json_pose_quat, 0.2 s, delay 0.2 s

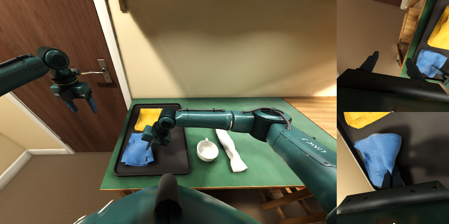R 402 89 830, 0 42 -91, -1 -91 -42, 4. L 491 360 985, 0 2 -100, -2 -100 -2, 75. Base. Head 0 42. Camera 113 0 1309, 74 0 -67, 0 -100 0
{"right": {"position": [0.402, 0.089, 0.830], "rotation": [0.215, -0.977, 0.006, 0.004], "gripper": 0.004}, "left": {"position": [0.491, 0.360, 0.985], "rotation": [0.008, -1.000, 0.007, 0.002], "gripper": 0.075}, "base": [0.000, 0.000, 0.000], "head": [-0.001, 0.731]}

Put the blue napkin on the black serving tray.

{"right": {"position": [0.403, 0.086, 0.829], "rotation": [0.219, -0.976, 0.006, 0.004], "gripper": 0.000}, "left": {"position": [0.491, 0.360, 0.984]}, "head": [0.001, 0.732]}
